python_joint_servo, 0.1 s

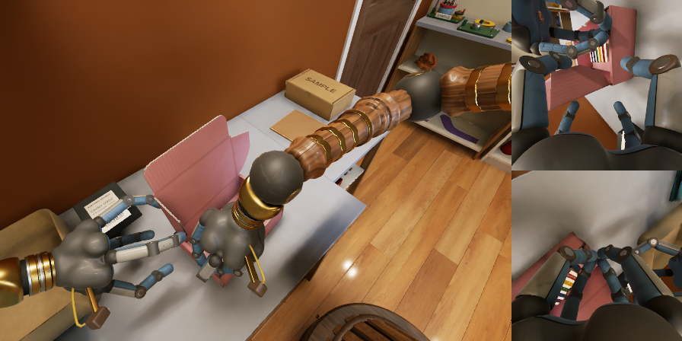R joints 25 55 -96 109 44 -68 67, 573 178 99, 23 45 -86, 91 22 36, 7, tips 0 -11 176, 15 0 179, 0 15 179, -15 0 179. L joints 59 53 -80 77 110 -84 -41, 679 217 141, -12 -84 -53, -65 47 -60, 120, tips 0 70 179, 71 0 179, 1 -69 179, -69 0 179. Torso joints 404. Base. Camera 379 229 623, 44 -46 -77, -73 -68 -1
right.servo_j([0.436, 0.959, -1.670, 1.904, 0.760, -1.184, 1.177])
right.gripper.move(0.007)
right.move_thumb(0.000, -0.011, 0.176)
right.move_index(0.015, 0.000, 0.179)
right.move_middle(0.000, 0.015, 0.179)
right.move_ring(-0.015, 0.000, 0.179)
left.servo_j([1.024, 0.924, -1.393, 1.345, 1.911, -1.471, -0.722])
left.gripper.move(0.120)
left.move_thumb(0.000, 0.070, 0.179)
left.move_index(0.071, 0.000, 0.179)
left.move_middle(0.001, -0.069, 0.179)
left.move_ring(-0.069, 0.000, 0.179)
torso.move(0.404)
base.move(0.000, 0.000, 0.000)

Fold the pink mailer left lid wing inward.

right.servo_j([0.429, 0.948, -1.684, 1.882, 0.752, -1.172, 1.172])
right.gripper.move(0.045)
right.move_thumb(0.000, -0.049, 0.190)
right.move_ring(-0.016, 0.000, 0.179)
left.servo_j([1.024, 0.924, -1.392, 1.343, 1.912, -1.472, -0.722])
left.move_index(0.069, 0.000, 0.179)
left.move_middle(0.000, -0.070, 0.179)
left.move_ring(-0.070, 0.000, 0.179)
torso.move(0.403)
base.move(0.000, 0.000, -0.001)
